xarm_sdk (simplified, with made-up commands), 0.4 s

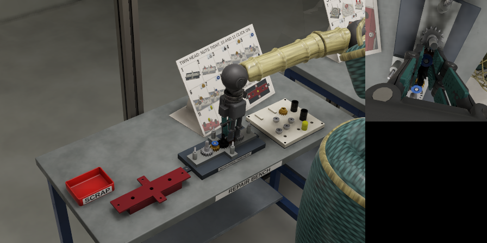R 620 -130 76, 0 -1 -100, -99 11 0, 19. Base. Camera -318 967 1211, 59 -54 -60, -68 -73 0
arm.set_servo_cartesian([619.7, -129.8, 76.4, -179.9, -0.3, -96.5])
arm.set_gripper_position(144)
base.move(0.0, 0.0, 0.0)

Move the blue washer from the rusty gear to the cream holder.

arm.set_servo_cartesian([619.2, -129.6, 81.0, -179.9, -0.5, -96.6])
arm.set_gripper_position(0)
